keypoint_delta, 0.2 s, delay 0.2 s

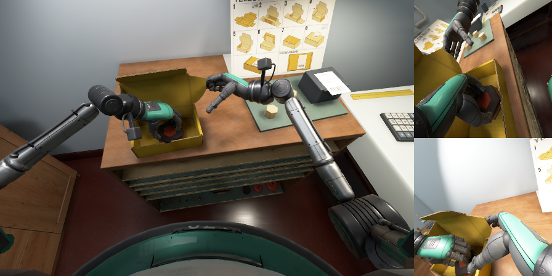R -6 394 406, -88 42 -21, -24 0 97, 96, tips 15 -12 123, 21 105 125, 4 106 126, -13 107 121, -28 105 102. L -129 482 332, 1 100 2, -84 1 -55, 51, tips 14 -13 125, 21 -79 125, 4 -80 125, -12 -81 122, -27 -83 109. Base. Head 0 54. Camera 1359, 0 84 54, 100 0 0

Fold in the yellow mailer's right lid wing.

R499502503501499499501500499t499499500i500501500m500500500r500500499l500500500 L499513500495499495503500500t503499500i500497501m499499501l500499500 B500500500
